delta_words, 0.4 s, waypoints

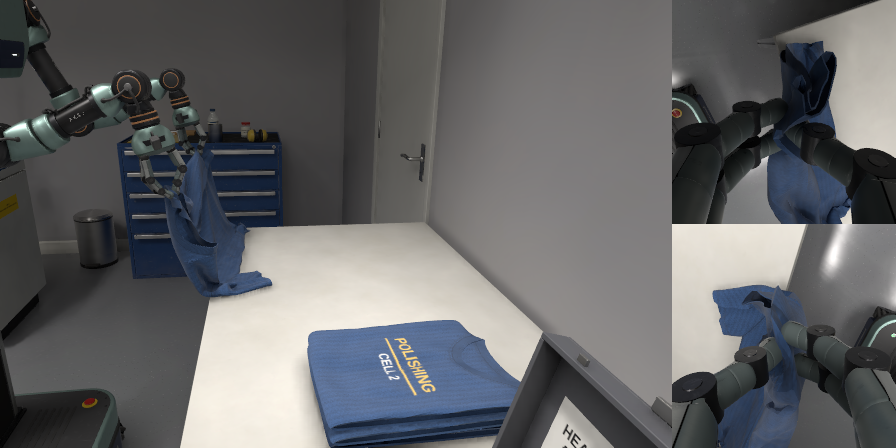R -372 271 1075, 25 97 4, -85 24 -48, 0, tips 0 -8 146, 12 6 148, -12 12 145. L -458 271 1605, 25 97 4, 95 -23 -20, 0, tips 0 9 145, 12 -5 147, -12 -5 147. Base. Camera 559, 1 31 95, 100 -2 0

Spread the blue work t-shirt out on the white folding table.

R right 2 down 1 tipaway 0t500529482i500473485m500481492 L right 2t500472482i500523487m500522488 B500500500
